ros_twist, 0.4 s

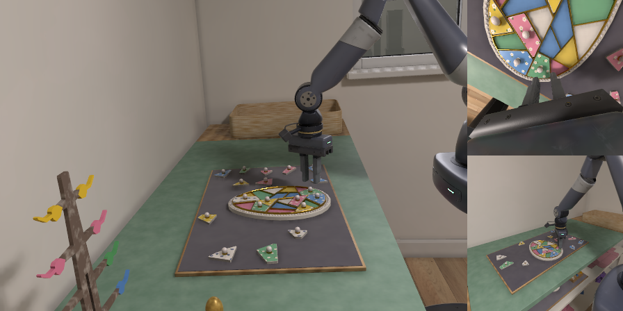R 494 -49 62, 0 0 -100, 81 -58 0, 24. Base. Camera 582 1128 484, 10 -95 -28, -99 -8 -8

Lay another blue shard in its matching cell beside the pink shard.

twist: {linear: {x: -0.060, y: -0.220, z: -0.005}, angular: {x: 0.01, y: 0.00, z: -0.49}}
gripper: {position: 0.024}
cmd_vel: {linear: {x: 0.000, y: 0.000}, angular: {z: 0.000}}
